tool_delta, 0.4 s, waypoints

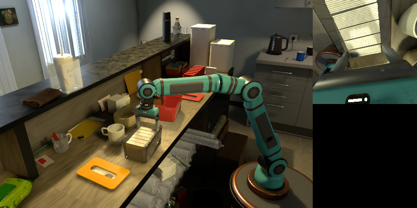R -57 669 1117, 0 100 0, -92 0 40, 97. Base. Camera 774, -1 43 90, 100 2 0

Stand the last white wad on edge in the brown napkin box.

R440496466500500500505 B500500500
